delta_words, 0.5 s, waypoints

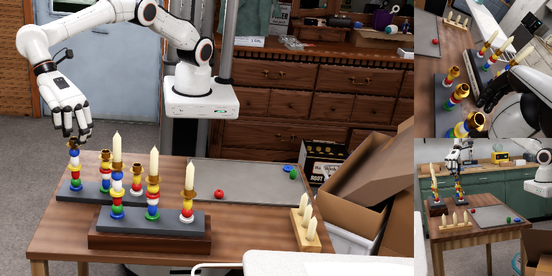R -343 666 1277, 2 100 0, 78 -1 -63, 44, tips 21 32 177, 34 98 178, 9 98 178, -14 57 94, -30 56 84. Camera 874, 4 45 89, 100 -8 0

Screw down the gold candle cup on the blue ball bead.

R down 10 near 1 tipaway 0 close 5t500505500i500497500m500497500r500500501l500500501
